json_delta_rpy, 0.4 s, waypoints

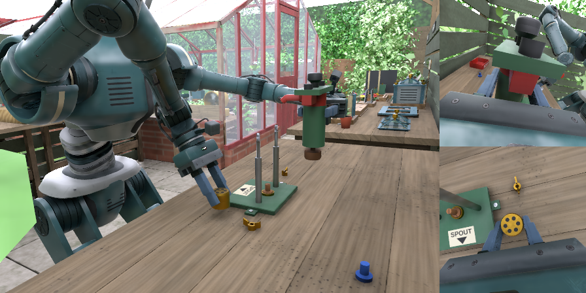R 372 -36 847, 51 0 -86, 0 -100 0, 40. L 515 189 1006, -2 -100 1, -100 2 -1, 54. Base. Camera 711 -589 1118, -50 83 -24, 86 51 -4

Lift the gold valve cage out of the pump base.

{"right": {"position": {"x": -0.5, "y": -1.4, "z": -22.6}, "rotation": {"roll": 0.0, "pitch": -0.1, "yaw": 0.0}, "grip": 0.52}, "left": {"position": {"x": -1.0, "y": -0.3, "z": 3.7}, "rotation": {"roll": -0.6, "pitch": 0.0, "yaw": 0.0}, "grip": 0.40}, "base": {"forward": 0.1, "left": -0.1, "turn_left": 0.0}}
